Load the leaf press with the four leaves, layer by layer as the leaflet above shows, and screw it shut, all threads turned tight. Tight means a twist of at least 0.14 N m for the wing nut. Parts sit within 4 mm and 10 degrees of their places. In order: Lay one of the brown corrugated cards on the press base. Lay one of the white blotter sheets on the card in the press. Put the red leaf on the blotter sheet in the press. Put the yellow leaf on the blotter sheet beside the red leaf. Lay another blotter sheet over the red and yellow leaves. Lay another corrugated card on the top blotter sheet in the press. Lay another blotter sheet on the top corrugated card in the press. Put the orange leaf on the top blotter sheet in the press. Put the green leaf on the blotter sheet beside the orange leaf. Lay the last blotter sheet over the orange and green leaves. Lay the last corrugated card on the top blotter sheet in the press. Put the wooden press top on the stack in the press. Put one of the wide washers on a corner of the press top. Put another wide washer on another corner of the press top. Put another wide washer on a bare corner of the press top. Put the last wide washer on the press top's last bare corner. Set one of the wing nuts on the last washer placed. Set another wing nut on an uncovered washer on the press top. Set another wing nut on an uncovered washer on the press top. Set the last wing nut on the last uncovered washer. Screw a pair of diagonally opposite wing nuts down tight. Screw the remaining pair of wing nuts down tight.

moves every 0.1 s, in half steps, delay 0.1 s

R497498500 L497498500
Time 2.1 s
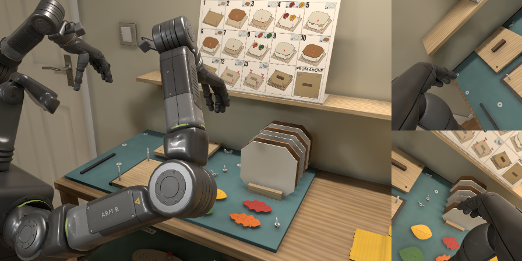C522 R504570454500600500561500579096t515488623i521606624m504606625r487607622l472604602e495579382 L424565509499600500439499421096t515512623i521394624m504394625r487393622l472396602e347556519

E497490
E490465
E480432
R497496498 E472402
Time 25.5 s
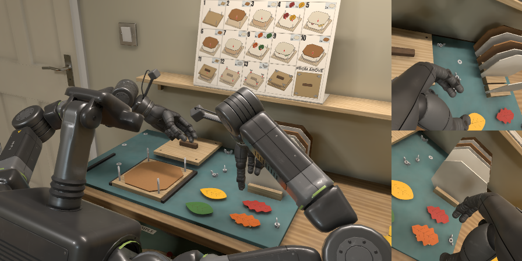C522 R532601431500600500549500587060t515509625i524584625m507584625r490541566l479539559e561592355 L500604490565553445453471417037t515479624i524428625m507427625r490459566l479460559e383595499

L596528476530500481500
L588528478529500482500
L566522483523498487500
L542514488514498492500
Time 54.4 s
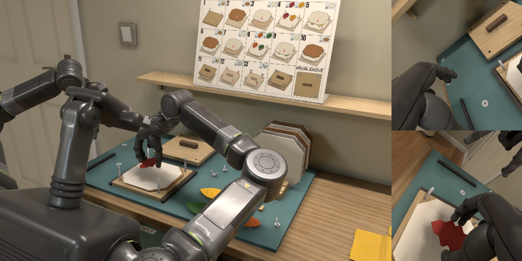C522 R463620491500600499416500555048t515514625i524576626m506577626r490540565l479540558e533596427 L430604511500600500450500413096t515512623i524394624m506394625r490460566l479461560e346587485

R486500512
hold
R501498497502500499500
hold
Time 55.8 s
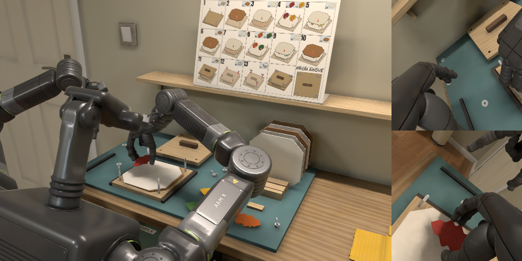C522 R460622494500600500413500549048t515514625i524576626m506577626r490540565l479540558e531597429 L430603511500600500450500413096t515512623i524394624m506394625r490460566l479461560e346587485

R501526497
R501524497
R501518497
R501514497
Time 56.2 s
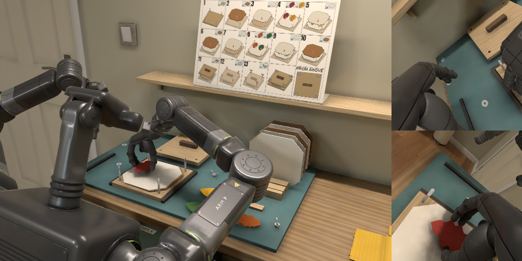C522 R460627494500600500412500548048t515514625i524576626m506577626r490540565l479540558e532601429 L430604511500600500450500413096t515512623i524394624m506394625r490460566l479461560e346587485

R501508497
hold
R501498497
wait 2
Rt500501500m500499500
Rt499500500m500499500
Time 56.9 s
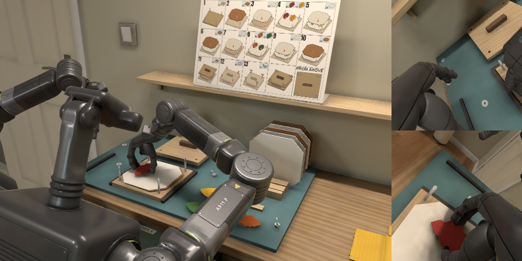C522 R460629494500600500412500548048t515514625i524576626m506577626r490540565l479540558e532601429 L430603511500600500450500413096t515512623i524394624m506394625r490460566l479461560e346587485

Rt500499500i500501500m500501500
Rt500498500i500502500m500502500
R501498497t500497500i500503500m500503500
Rt500496500i500506500m500505500
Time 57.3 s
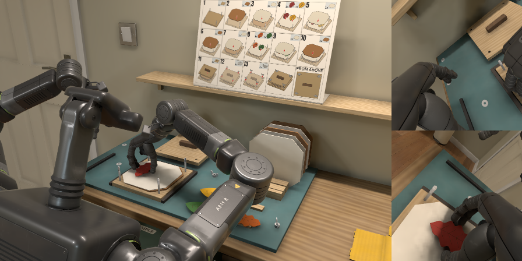C522 R460629494500600500412500548051t515512625i524578626m506579626r490540565l479540558e532601429 L430603511500600500450500413096t515512623i524394624m506394625r490460566l479461560e346587485

Ri500506500m500505500r500500501l500500501
hold
Ri500502500l500499501
hold
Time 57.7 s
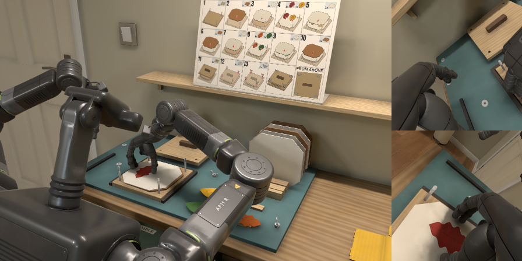C522 R460629494500600500412500548060t515509625i524584626m506584626r491540566l479539559e532602429 L430603511500600500450500413096t515512623i524394624m506394625r490460566l479461560e346587485

R501496497
R501492497
R507486496500504500500
R516480491500512500500
R533474481500526500500e527476471
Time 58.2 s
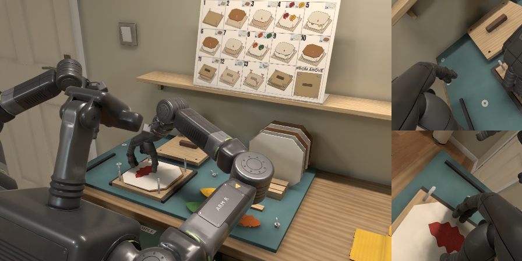C522 R461626494500600500414500552060t515509625i524584626m506584626r491540566l479539559e533600428 L430604511500600500450500413096t515512623i524394624m506394625r490460566l479461560e346587485

R549472473500542500500e541466454
R562472467502552499500e549464440
R567474464500556500500e547468437
R567478464500558500500e542468435
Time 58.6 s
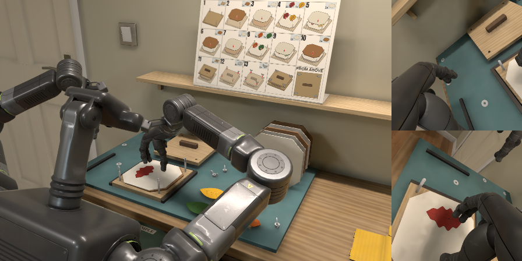C522 R473621488500600500437500577060t515509625i524584626m506584626r491540566l479539559e543593417 L430603511500600500450500413096t515512623i524394624m506394625r490460566l479461560e346587485

R567486464500558500500
R569494463500556500500
R571496462500556500500
R569498463500556500500
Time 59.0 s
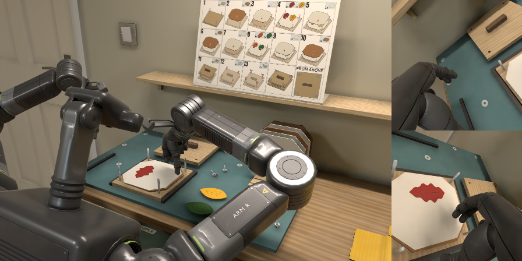C522 R488620480500600500473500596060t515509625i524584626m506584626r491540566l479539559e550588403 L430603511500600500450500413096t515512623i524394624m506394625r490460566l479461560e346588485

R569502463500558500500e520486450
R567510464500558500500e514486455
R567518464500558500500e515492457
R565526465497556499500e512500468
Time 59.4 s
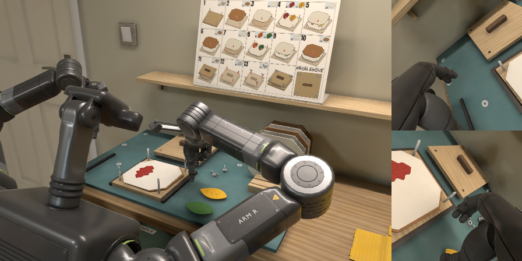C522 R502622473500600501515499599060t515509625i524584626m506584626r491540566l479539559e554586393 L430603511500600500450500413096t515512623i524394624m506394625r490460566l479461560e346587485

R561524470497554499500e509498475
R550522474500546500500
R535514480502532499500
R520508486500518500500
